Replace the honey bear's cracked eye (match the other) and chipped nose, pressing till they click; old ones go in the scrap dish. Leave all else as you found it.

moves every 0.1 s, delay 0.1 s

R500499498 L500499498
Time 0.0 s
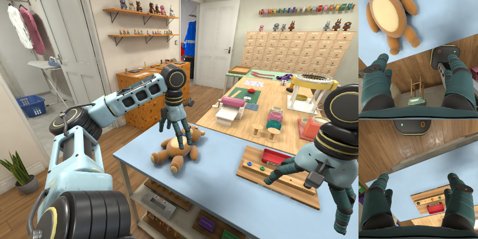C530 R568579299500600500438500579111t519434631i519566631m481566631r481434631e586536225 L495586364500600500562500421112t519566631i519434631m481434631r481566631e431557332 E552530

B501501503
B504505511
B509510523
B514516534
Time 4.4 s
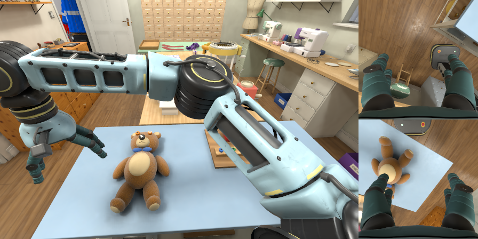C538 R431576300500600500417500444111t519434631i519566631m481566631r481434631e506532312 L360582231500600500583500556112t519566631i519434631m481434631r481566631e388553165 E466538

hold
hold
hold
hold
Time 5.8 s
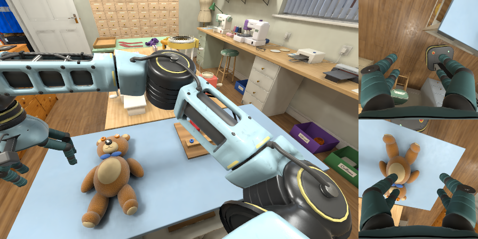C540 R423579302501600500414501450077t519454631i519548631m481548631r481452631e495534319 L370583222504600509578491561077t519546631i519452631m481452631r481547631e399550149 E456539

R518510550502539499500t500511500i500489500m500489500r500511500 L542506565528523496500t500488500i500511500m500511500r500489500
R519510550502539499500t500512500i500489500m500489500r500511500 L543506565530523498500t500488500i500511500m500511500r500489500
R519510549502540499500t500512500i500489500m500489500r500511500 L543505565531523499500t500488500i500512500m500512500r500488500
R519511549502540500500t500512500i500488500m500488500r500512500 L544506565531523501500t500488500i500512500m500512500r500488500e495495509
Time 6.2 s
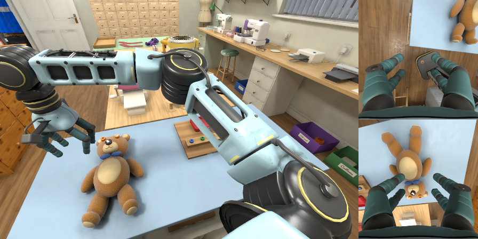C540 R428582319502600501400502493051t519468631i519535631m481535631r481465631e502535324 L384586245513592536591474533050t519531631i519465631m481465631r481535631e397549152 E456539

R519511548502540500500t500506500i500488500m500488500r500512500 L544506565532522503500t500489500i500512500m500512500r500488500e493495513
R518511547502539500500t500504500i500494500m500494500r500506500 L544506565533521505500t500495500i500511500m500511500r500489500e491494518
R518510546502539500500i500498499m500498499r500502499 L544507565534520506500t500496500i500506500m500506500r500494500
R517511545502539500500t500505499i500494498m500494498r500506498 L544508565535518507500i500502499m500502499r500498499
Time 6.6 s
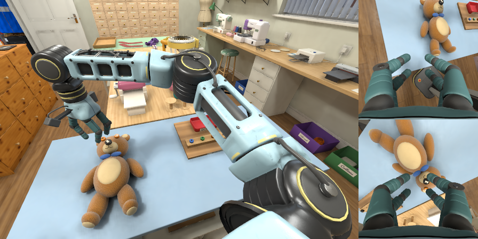C540 R434586335503600501408502539031t519477631i519524632m481524632r481476632e508537329 L398588267523576561596471499026t519520631i519479631m481479631r481521631e394547156 E456539

R516513545503539500500t500501500i500498500m500498500r500502500e506505505 L544509565535516509500t500493499i500507498m500507498r500493498
R515516545503538499500e501507503 L544510565535514510500t500499500i500501500m500501500r500499500
R513519545503535500500e498508502 L543511564534512510500t500497499i500507499m500507499r500493499
R508524542502526500500t500499500 L541514563528509508500t500502500i500499501m500499501r500501501
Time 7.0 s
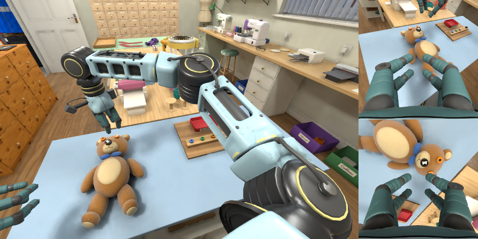C540 R439591350504600502434501575027t519479631i519522631m481522631r481478631e511538331 L413591290531551580595486473017t519516631i519482631m481482631r481518631e389546168 E456539

R503529536501516500500 L538516560520506506500t500502500
R497532523501507500500 L533519554
R493531510 L527521547i500499500m500499500
R492524501 L520521536
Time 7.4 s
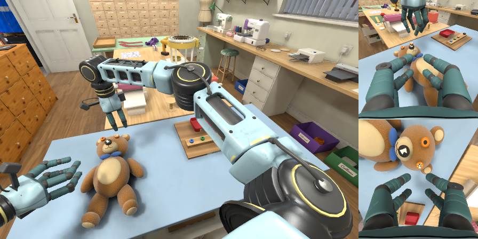C540 R439600361505600502450501587028t519478631i519523631m481523631r481478631e508543330 L425596309534535587593499464019t519518631i519482631m481482631r481518631e386548190 E456539

R493516497 L513521528502499501500
R496509497 L508517518501499501500
L506513512
R500501498 L503507506
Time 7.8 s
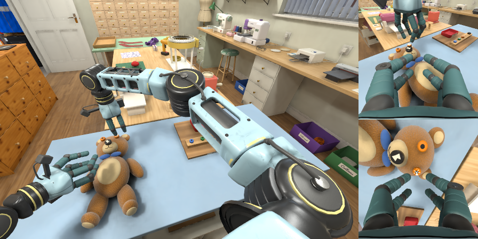C540 R437606361505600502450500586028t519478631i519523631m481523631r481478631e505547329 L429603319534534588593500464020t519518631i519482631m481482631r481518631e389547206 E456539

L502503503
hold
hold
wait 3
R502499498 L502499498
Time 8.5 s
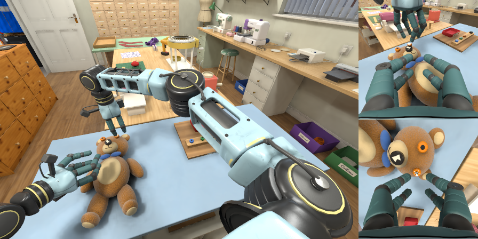C540 R437606361505600503450500586028t519478631i519523631m481523631r481478631e505547329 L429604320533534588594500465020t519518631i519482631m481482631r481518631e390547209 E456539

hold
hold
R502499498 L502499499
hold
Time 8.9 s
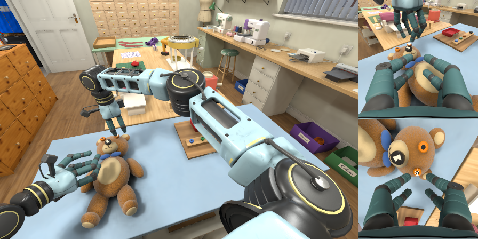C540 R437606361505600503449500586028t519478631i519523631m481523631r481478631e505547329 L429604320533534588594500465020t519518631i519482631m481482631r481518631e390547209 E456539

hold
R501499499
R502502499 L503502502
R503509498 L507505507
R505515498 L510509511
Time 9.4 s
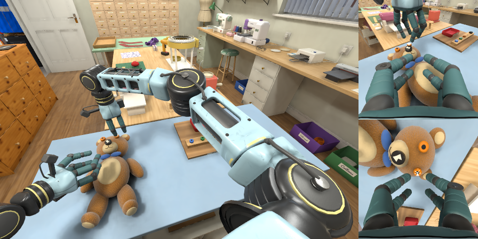C540 R437606361505600503449500586028t519478631i519523631m481523631r481478631e505547329 L430604320533534588594500465020t519518631i519482631m481482631r481518631e390547209 E456539

R505518498 L511512513
R504516499 L510512511
R502513499 L507511507500501500500
R501509498500501500500 L503508502
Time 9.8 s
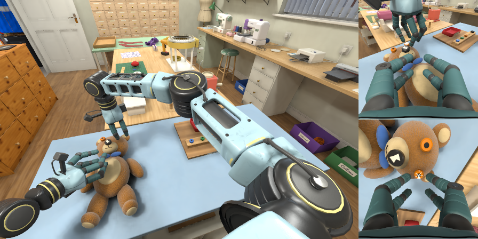C540 R438612360505600502450500586028t519478631i519523631m481523631r481478631e507549330 L433608324533534588594500465020t519518631i519482631m481482631r481518631e392548215 E456539

L501504500
hold
hold
hold
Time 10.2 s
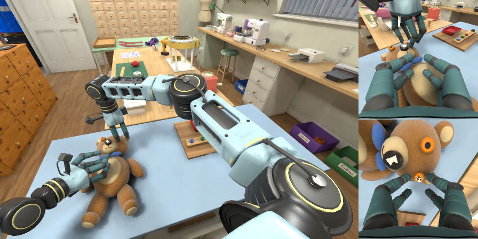C540 R438614360505600502450500587028t519478631i519523631m481523631r481478631e507551330 L433610325534534588593500464020t519518631i519482631m481482631r481518631e392551216 E456539

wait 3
R500499500t500505500i500494500m500494500r500506500 L501501499
L501502499
Rt500505500i500494500m500494500r500506500 L501503499
R500499499t500505500i500494500m500494500r500506500
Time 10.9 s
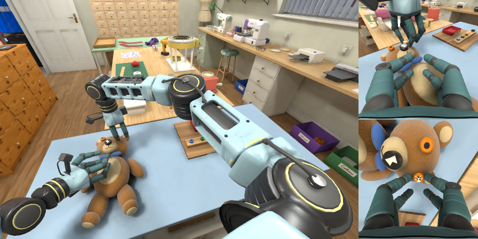C540 R438614361505600502450500587019t519482631i519518631m481518631r481482631e506551330 L433610325534534588593500464020t519518631i519482631m481482631r481518631e392551216 E456539

Rt500505500i500499500m500494500r500506500
Rt500501500m500494500r500506500
Rt500503498i500493497m500496498r500504498
Rt500506497i500487495m500493496r500507496 Lr500501500
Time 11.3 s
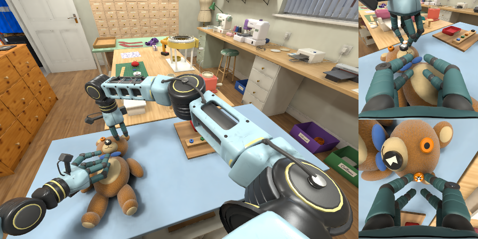C540 R438614361505600502450500587017t519485632i519518632m481512631r481488631e506551330 L433611325534534588593500464020t519518631i519482631m481482631r481518631e392552216 E456539

Rt500509497i500483494m500490495r500510495
hold
Rt500509497
R501498499
R501497499
R501495499
hold
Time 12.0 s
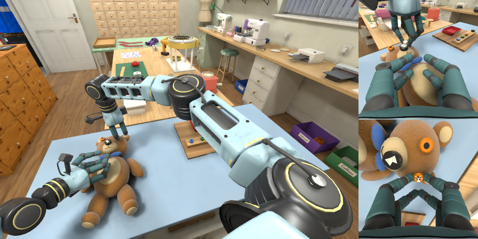C540 R438614361505600502450500587014t519485631i519516631m481506628r481494628e506551330 L433611325534534588593500464020t519518631i519482631m481482631r481518631e392552216 E456539

hold
hold
Rt500514494i500477490m500488494r500512494 L501504498
Rt500520490i500469483m500480488r500520488 L501505498
L501506498
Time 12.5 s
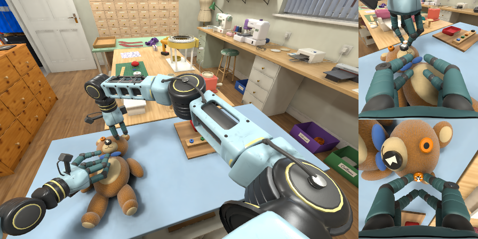C540 R438613360505600503450500587014t519485631i519516632m481506628r481494628e506551330 L433610325534534588593500464020t519518631i519482631m481482631r481518631e392552215 E456539

Rt500520490i500468482m500479487r500521487 L501507498r500501501
L500508499
L500509499
R500500500
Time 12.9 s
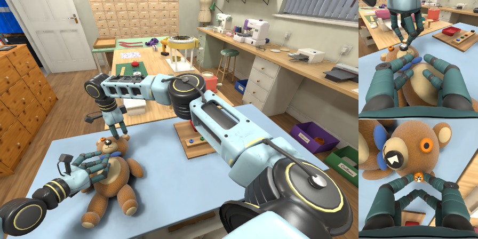C540 R438613361505600503450500587013t519486630i519516632m481505628r481495628e506551331 L433611326534533588593500464020t519518631i519482631m481482631r481517631e391553216 E456539

R500499500
R500497500
R500496500
R500495500 Lr500503502
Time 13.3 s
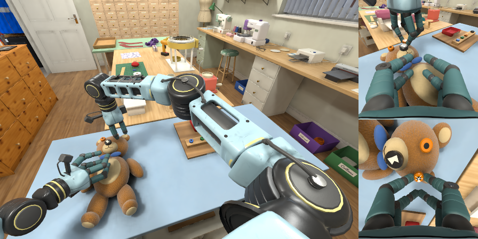C539 R437612361505600502450500587013t519486630i519516632m481505628r481495628e505551331 L433611326534533588593499464020t519518631i519482631m481482631r481517631e391553216 E456539

R500495500
hold
hold
hold
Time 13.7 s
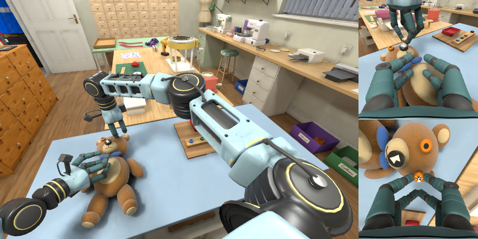C539 R437611361505600502450500587013t519486630i519516632m481505628r481495628e505550331 L433611326534533588593499464020t519518631i519482631m481482631r481517631e391554216 E456539

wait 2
Lr500504501
R500501502
hold
Lr500504502
hold
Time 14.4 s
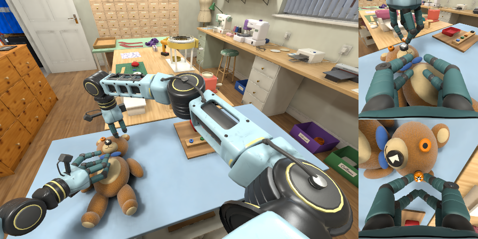C539 R437611361505600502450500587013t519486630i519516632m481505628r481495628e505550330 L433611326534533588593499464020t519518631i519482631m481482631r481518631e391553216 E456539

hold
R500498500t500515494i500473486m500485492r500515492
R500496500t500512495i500477489m500489494r500511494
R500493500t500510497i500480491m500492496r500508496 Lr500504502
R500490500t500509497i500482492m500494497r500506497e499493498
R502482501t500508498i500484494m500495498r500505498e499490499 L501506500
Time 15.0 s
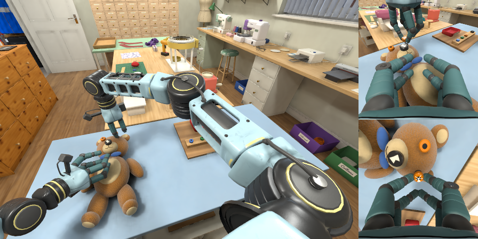C539 R437609361505600502450500587014t519485631i519516632m481506628r481494628e505549330 L433611326534533588593499464020t519518631i519482631m481482631r481518631e391553216 E456539

R505474503500501500500i500486494m500496498r500504498e504485499 L501503500
R521473509500505500500t500508498i500487495m500497499r500503499 L501500500
R538478516500511501500 L501498500r500504501
R550487520500517501500t500507497i500488495m500498499r500502499 L501497499
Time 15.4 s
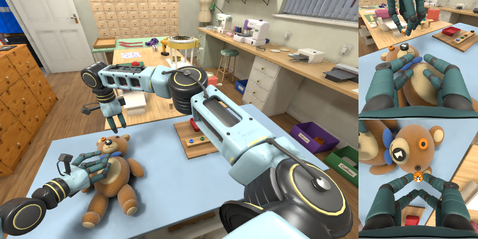C540 R439603362505600503452500588014t519485631i519516632m481506628r481494628e507545331 L433611326534534588593499464020t519518631i519482631m481482631r481519632e392552216 E456539

R552495520500522501500
R550501518500524500500 L502498499r500501500
R547504516500525500500t500507498i500489496m500498499r500502499 Lr500498499
R546505516499525500500e535500506 Lr500497499
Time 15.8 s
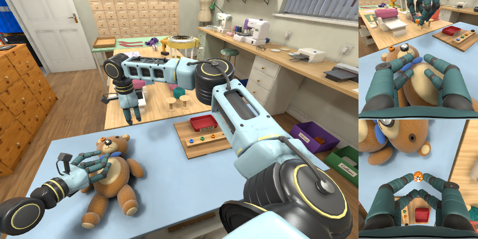C540 R455600368504600502472499596015t519485631i519516631m481507629r481493629e523543336 L433610325534534587593500464020t519518631i519482631m481482631r481521632e391551215 E456539

R545505516499525500500
R545505516500525500500
R544505516500525500500
R544504516500525500500
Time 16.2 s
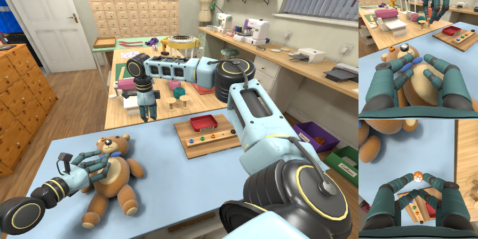C540 R471602374504600500501500600015t519485631i519516631m481507629r481493629e536543337 L433610325534534587593500464020t519518631i519482631m481482631r481519632e392551215 E456539

R544504516500524500500
R543504516500524500500
R543505516500525499500
R543504516500525499500e522504497
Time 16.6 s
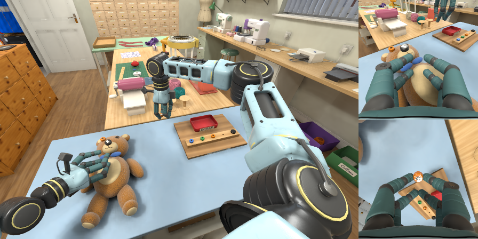C540 R485603380503600499529500596015t519485631i519516631m481507629r481493629e547545337 L433610325534534587593500464020t519518631i519482631m481482631r481519631e391551215 E456539

R543504517500525499500e519502497
R542504517500525500500
R542505517500525500500
R542505517500525499500
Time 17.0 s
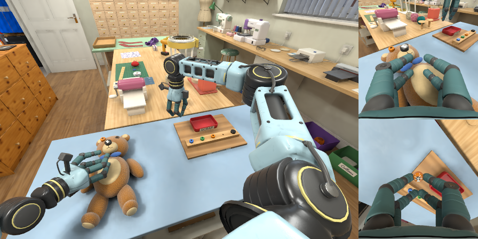C540 R499605386503600498556500583015t519485631i519516631m481507629r481493629e555546336 L433610325534534588593500464020t519518631i519482631m481482631r481519631e391551215 E456539

R542505517500524499500
R541508517500524499500
R540513517500524499500
R538526517500522499500
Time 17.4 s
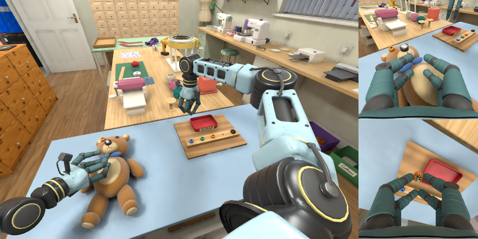C540 R513607393502600496577501564015t519485631i519516631m481507629r481493629e561549335 L433610325534534588593500464020t519518631i519482631m481482631r481519631e391551215 E456539

R535538515500519499500
R526545511500513499500
R517545507e492511503
R509537503
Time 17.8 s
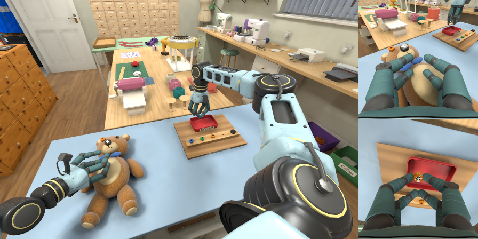C540 R526620399502600495590500543015t519485631i519516631m481507629r481493629e561554335 L433610325534534587593500464020t519518631i519482631m481482631r481519631e391551215 E456539

R504527500
R501514499
R501506498
hold
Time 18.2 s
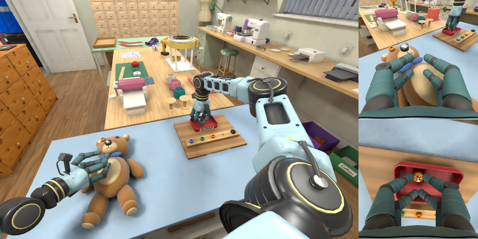C540 R528629399503600495591500542015t519485631i519516631m481507629r481493629e560555335 L433610325534534588593500464020t519518631i519482631m481482631r481519631e391551215 E456539

hold
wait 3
R500498498 L500499498
R500497497
hold
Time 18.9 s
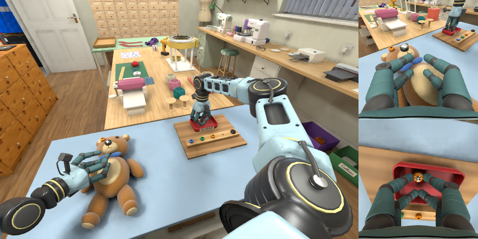C540 R528630399502600495591500542015t519485631i519516631m481507629r481493629e560555335 L433610325534534588593500464020t519518631i519482631m481482631r481519631e391551215 E456539

L500499498
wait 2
Rt500506498i501491497
Rt500503499i500496499m500499500r500501500
Rt500499500i500501500m500501500r500499500
